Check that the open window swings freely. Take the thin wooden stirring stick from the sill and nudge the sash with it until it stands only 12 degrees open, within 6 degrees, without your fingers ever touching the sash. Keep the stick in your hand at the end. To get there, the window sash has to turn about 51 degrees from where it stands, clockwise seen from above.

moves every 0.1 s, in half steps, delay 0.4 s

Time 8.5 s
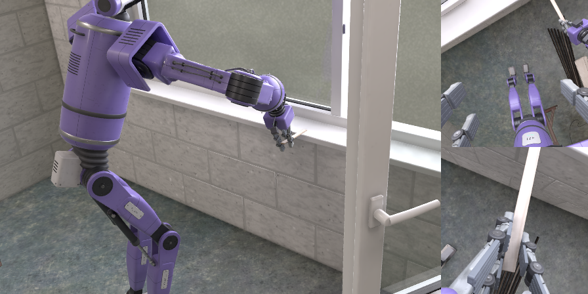C528 R547741703524594525584493447016e505642616 L490607768500600500557500418128e417566804

R497476395488508500500
R497476395488508500500
R496476394487508501500
R495478395487510501500
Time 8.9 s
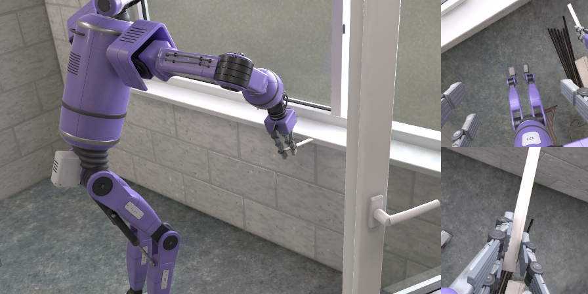C528 R547736680525596516581489442016e498626608 L490607768500600500557500418128e417566804

R493476396488510500500
R492476394488508500500
R492474394488508500500
R490474395487510498500
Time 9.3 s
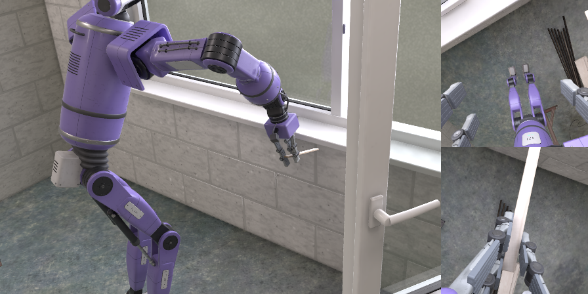C528 R546731656525597506577483438016e491610606 L490607768500600500557500418128e417566804

R488474396487510498500
R488474396487510498500e475462505
R487474397486510499500e475466505
R484474396486510499500e479468508
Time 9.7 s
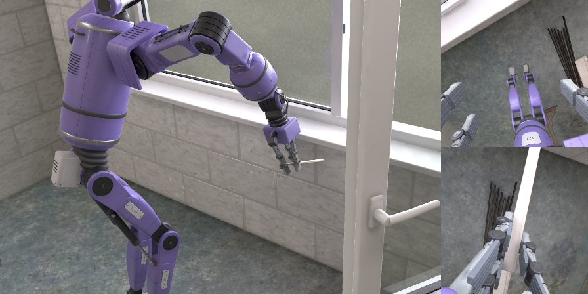C528 R544725632526596496573477435016e485597607 L490607768500600500557500418128e417566804

R484472396487508498500
R484470396487508498500
R479472396487510498500
R478472397487510498500
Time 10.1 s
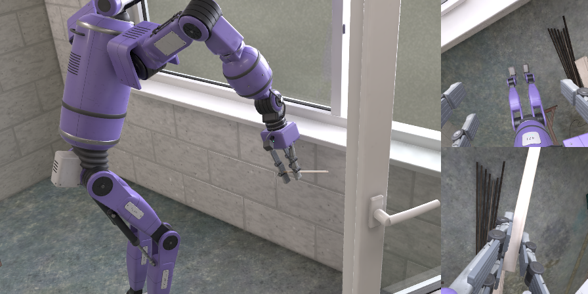C528 R541719609527595484567470432016e480588609 L490607768500600500557500418128e417566805

R478468397486508499500
R477468400486508499500
R477466400486508496500
R474466399486508496500
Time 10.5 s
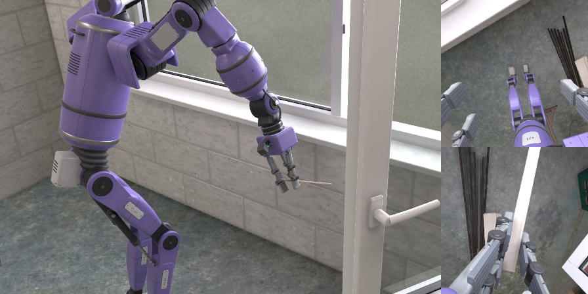C528 R537713586527593474562462431016e477583611 L490607768500600500557500418128e417566804

R472464400485508497500
R471462401485510497500
R471460401485510497500
R469458402485508497500
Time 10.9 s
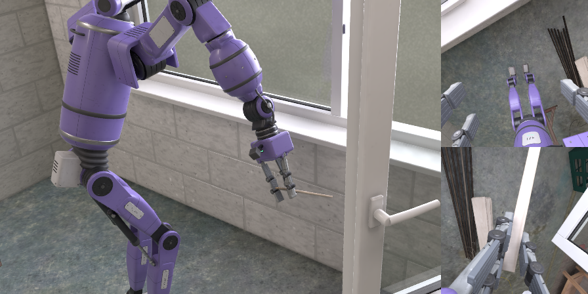C528 R531706563527589463557454432016e475581612 L490607768500600500557500418128e417566804

R468456405485508497500
R467452406485508497500
R467450406483508498500
R466448409483506498500
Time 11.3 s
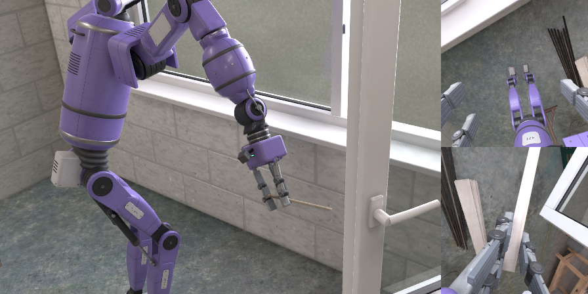C528 R524697541525584451551446434016e474580611 L490607768500600500557500418128e417566805

R467446411483506498500
R465442412483508498500
R463440413483508498500
R464436414482508497500
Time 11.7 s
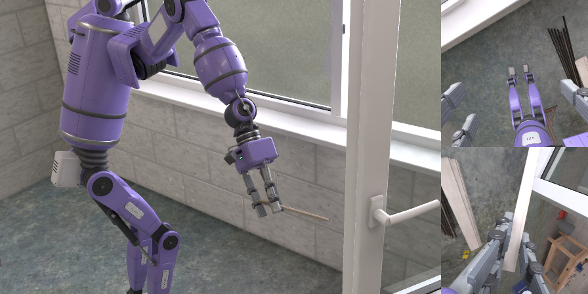C528 R516687520524577440547437438016e472580609 L490607768500600500557500418128e417566805

R465434416480506498500
R472430419481506499500
R477426421480506498500
R487422425481504495500e482512480
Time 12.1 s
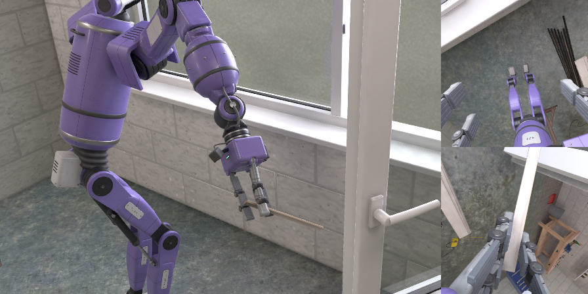C528 R508674501521568430542429444016e468581606 L490607768500600500557500418128e417566805

R502416427481502495500e477516476
R515412434481500495500
R526408441480498493500
R533406446480496493500
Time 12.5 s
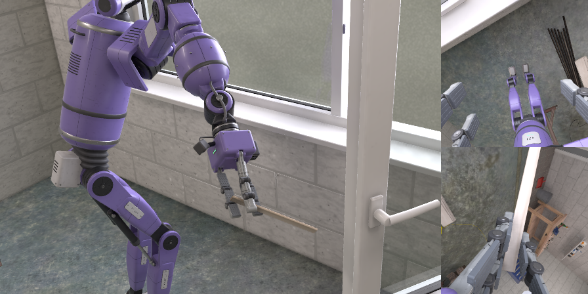C528 R502659484519557420539421453016e463584602 L490606768500600500557500418128e417566805

R535406449480496493500
R537410456480494493500
R540418465482490492500
R541434479485490495500
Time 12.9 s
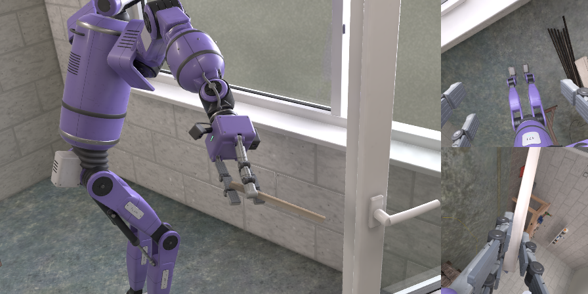C528 R505639470522544413536413465016e457589596 L490607768500600500557500418128e417566805

R538452490489490497500
R530470496492492498500
R521484500
R510494501497498499500
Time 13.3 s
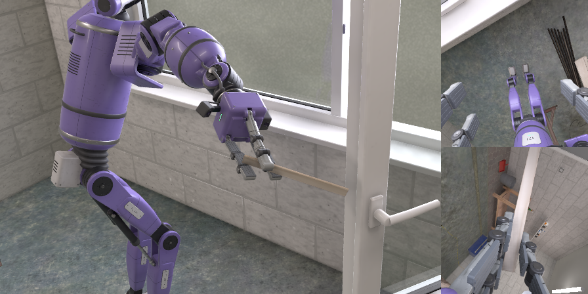C528 R513621461529531409533408479016e456597591 L490607768500600500557500418128e417566805

hold
R499500498
R499500498502500499500
hold
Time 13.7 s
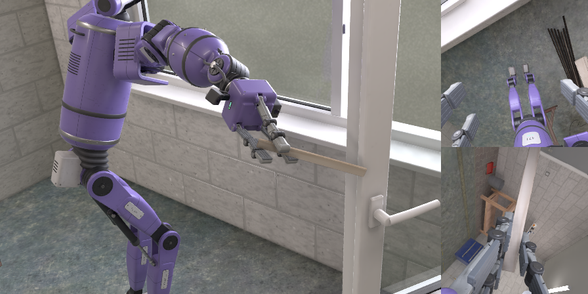C528 R519615460533527409533407484016e458601590 L490607768500600500557500418128e417566805

hold
R507496500497498499500
R517494502496496500500
R533490504493494500500
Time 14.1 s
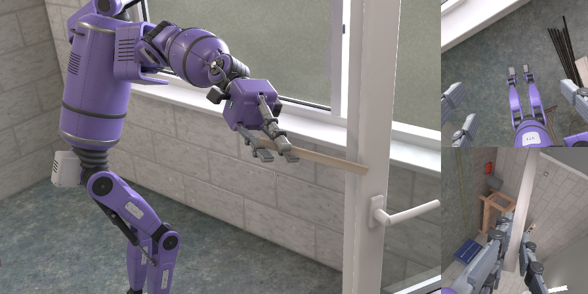C528 R519615460533527410532407484016e458601590 L490607768500600500557500418128e417566804

R542488506493492500500
R537490509497492502500
R524492509499492503500
hold
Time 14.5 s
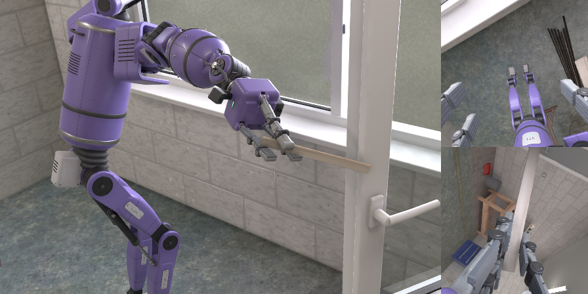C528 R522614461535525410533406487016e460603590 L490607768500600500557500418128e417566804

R500498500
hold
hold
R503500501501500502500
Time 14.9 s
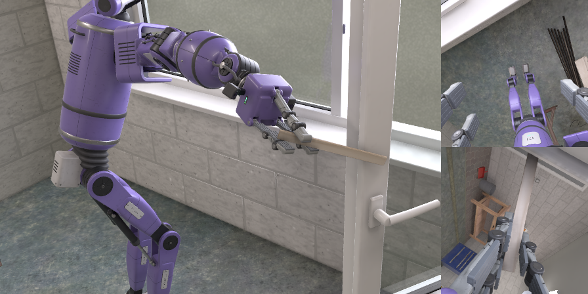C528 R529612462540523411534406491016e462605590 L490607768500600500557500418128e417566804

hold
R497502502501500502500
R492504507506498506500
R492504509510496506500
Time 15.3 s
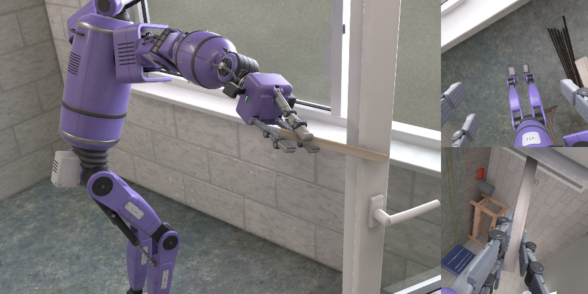C528 R529612462540523411535407492016e462606590 L490607768500600500557500418128e417566805

R493504511509494504500
R495504512506494503500
R497502518506494506500
R495500519507496505500
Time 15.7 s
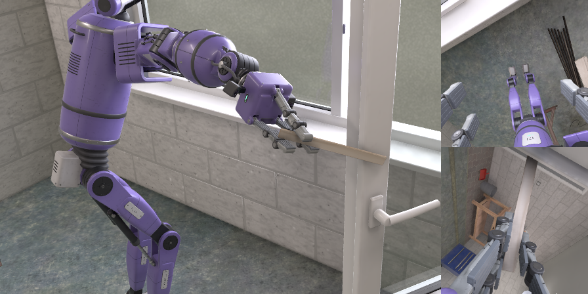C528 R528612463540527413538408489016e461605590 L490607768500600500557500418128e417566804

R493500520507494505500
R493500520507492505500
R493496520510492506500
R495492524511490507500
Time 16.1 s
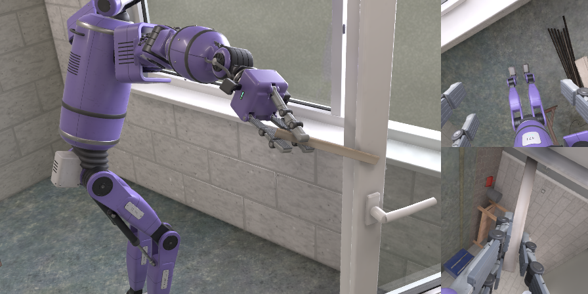C528 R527613466542533416541410485016e456601589 L490607768500600500557500418128e417566804

R495488528512486509500
R497484532512484509500
R497480534510484510500
R494480534511482512500
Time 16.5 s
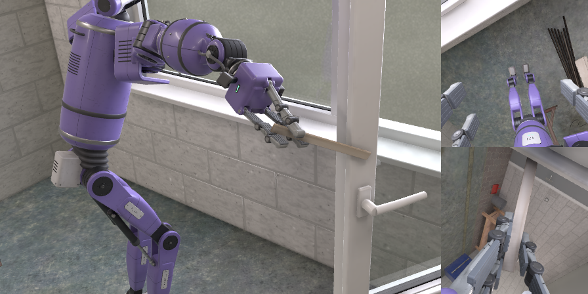C528 R525612471545541421546413481016e450598589 L490606768500600500557500418128e417566804

R494482534511482512500
R499488538513482511500
R498490545514484513500
R498496552514486513500
